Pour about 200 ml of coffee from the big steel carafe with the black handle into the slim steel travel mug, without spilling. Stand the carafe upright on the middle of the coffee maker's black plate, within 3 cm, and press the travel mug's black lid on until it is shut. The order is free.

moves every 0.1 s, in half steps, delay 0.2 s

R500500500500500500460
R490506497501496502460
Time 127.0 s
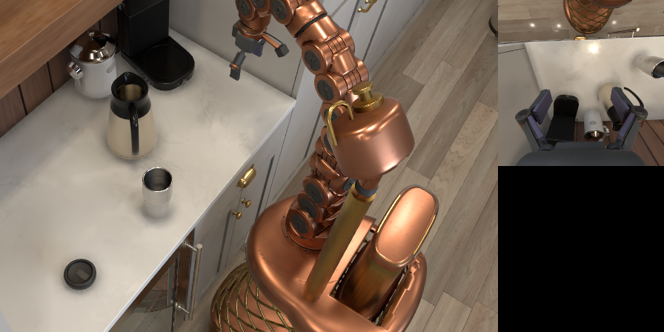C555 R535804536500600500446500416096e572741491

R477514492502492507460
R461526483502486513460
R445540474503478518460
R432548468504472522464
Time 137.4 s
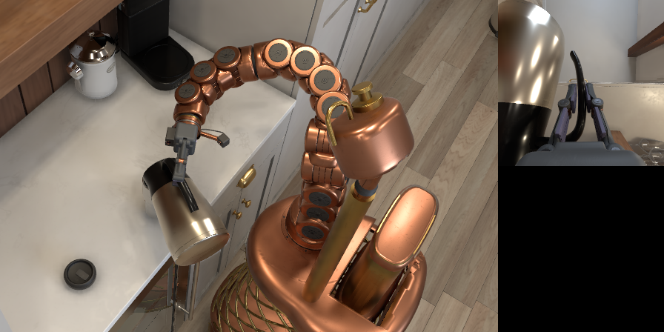C555 R496812450491506401501400494015e555787529

R496490507488502497500
R496492505489502495500
R499492504491500495500
R499494504491498495500
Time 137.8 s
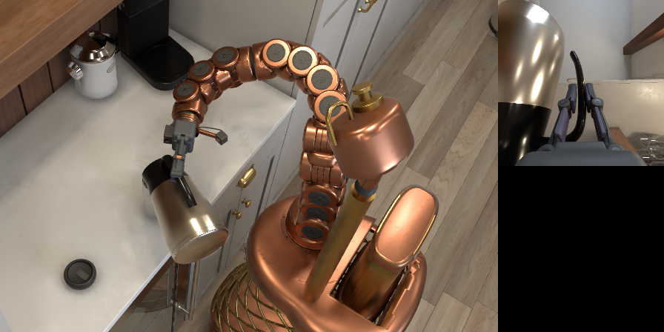C555 R495811452490501400499400499015e554789530

R499494504491500495500
R499494504491500495500
R499494504
R499494504492500498500
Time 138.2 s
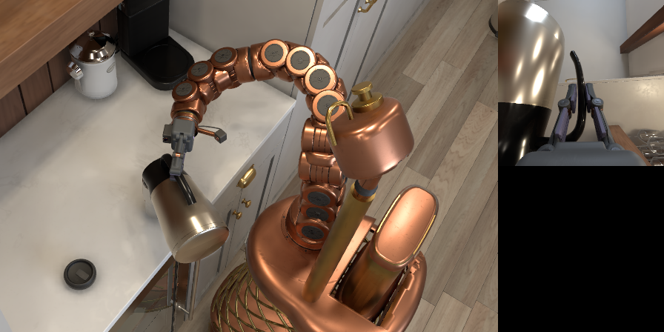C555 R495810453491498400497400502015e554790531

R499494504492502498500
R499494504493500496500
R499494502
R498494501493500496500
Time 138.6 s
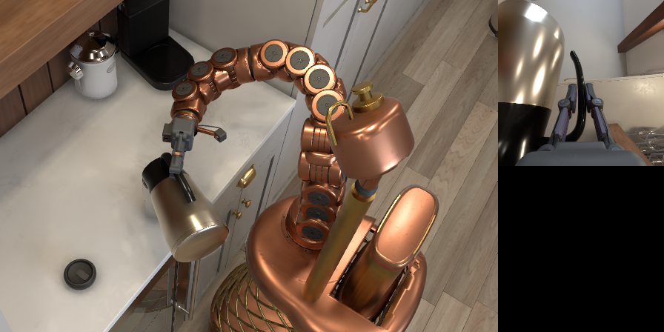C555 R494810454490496401497400504015e554792532

R497494503
R498494506493500496500
R499494504492502498500
R499494504492502498500
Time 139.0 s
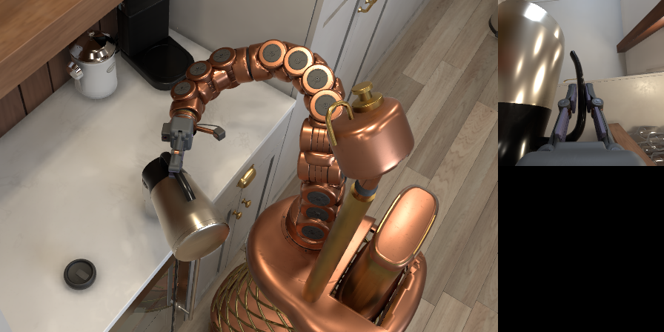C555 R494810454491495400495400505015e553792532

R499494504
R497494503493498496500
hold
R500496500
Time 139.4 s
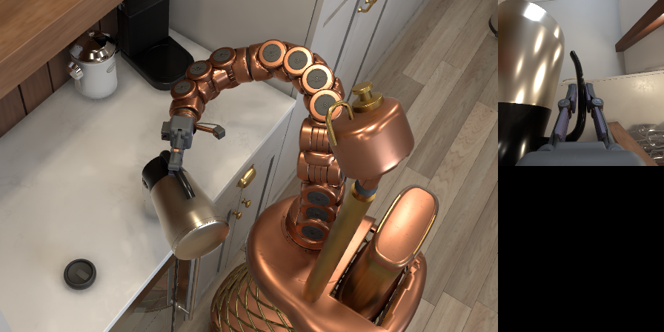C555 R494809455491494401494400507015e553792532

R505498495500502500500
R508502488503500503500
R514506481509500505500
R516512473513500506500
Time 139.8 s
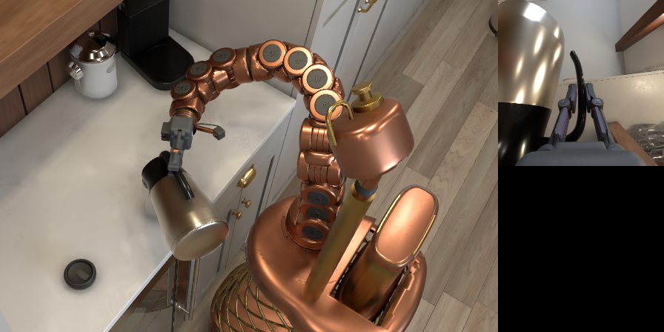C555 R494809454490495401495400506015e553792532

R521516469516498509500
R520516466520498510500
R523512463521498512500
R523506463521498512500
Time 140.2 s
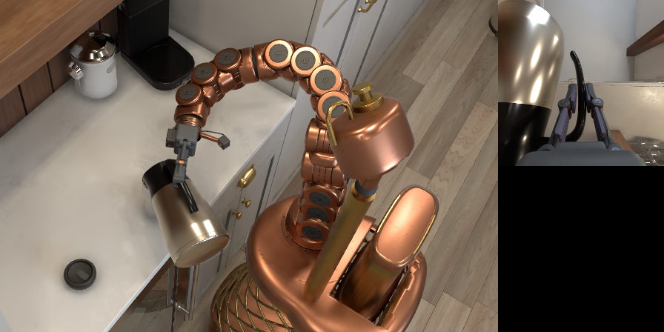C555 R497813448490508401503400492015e556788529

R517504469516500509500
R514500479511500505500
R513498483509498505500
R511500484511498505500
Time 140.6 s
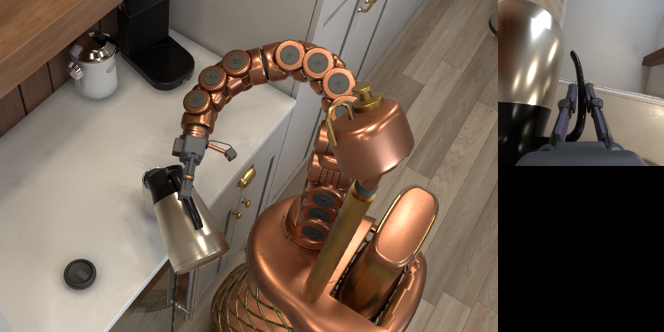C555 R501815441489523403513404476015e560780522

R508500486507500504500
R507498490503500503500
R505496497502500501500
hold
